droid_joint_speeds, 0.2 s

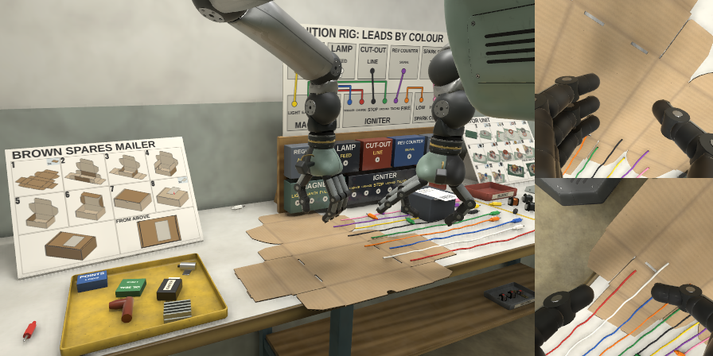R joints 98 26 -127 130 -56 -19 140, 350 -114 129, 5 6 -100, 69 72 8, 49, tips 0 -36 133, 23 102 129, 0 31 131, -23 102 129. L joints 92 17 -115 95 -65 -1 14, 502 67 130, 1 0 -100, 90 44 0, 50, tips 0 37 145, 23 -31 147, 0 -31 147, -23 -31 147. Torso joints 846. Base. Camera -200 496 416, 89 -38 -25, -39 -92 -1

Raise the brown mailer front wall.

[-0.73, -0.14, 0.17, -0.29, -0.11, -0.51, 0.27, 0.61, 0.000, 0.007, -0.009, 0.000, 0.000, 0.000, 0.000, 0.000, 0.000, 0.000, 0.000, 0.000, -0.39, -0.15, 0.01, -0.29, 0.06, -0.25, 0.89, 0.64, 0.000, 0.020, 0.001, 0.000, 0.002, 0.000, 0.000, 0.002, 0.000, 0.000, 0.002, 0.000, 0.004, 0.000, 0.000, 0.00]
